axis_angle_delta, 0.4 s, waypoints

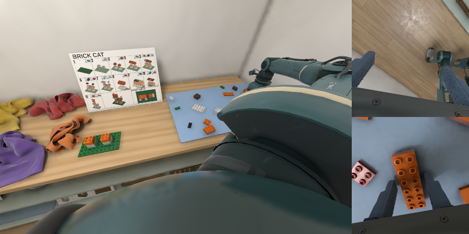R 177 -760 30, -1 0 -100, -33 -94 0, 45. L 336 469 225, 0 0 -100, 0 -100 0, 110. Base. Head -44 46. Camera 87 -56 464, 50 -48 -72, -69 -72 0

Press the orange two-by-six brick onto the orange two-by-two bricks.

right position: 0.0 0.0 0.0; gripper: 0.0
base: 0.0 0.0 0.0
head: 0.1 0.0
